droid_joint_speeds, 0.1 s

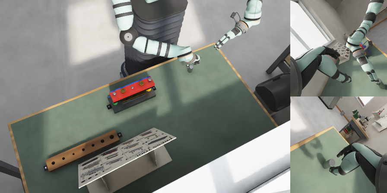R joints 44 18 -58 75 89 -65 -26, 411 38 67, 0 0 -100, 0 100 0, 24, tips 12 14 104, 13 65 106, 5 37 62. L joints 44 61 -54 97 144 -42 -48, 456 126 253, 0 -53 -85, -37 79 -49, 69, tips 13 2 105, 20 -80 105, 5 -81 105. Torso joints 426. Base. Camera 982 -594 1229, -39 23 -89, 44 90 4

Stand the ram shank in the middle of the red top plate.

[-0.01, -0.06, -0.01, -0.10, -0.02, 0.04, -0.07, 0.70, 0.000, 0.000, 0.000, 0.000, 0.000, 0.000, 0.000, 0.000, 0.000, 0.00, 0.00, 0.00, 0.00, 0.01, -0.01, -0.01, 0.14, 0.000, 0.000, 0.000, 0.000, 0.000, 0.000, 0.000, 0.000, 0.000, 0.000, 0.000, 0.000, 0.00]
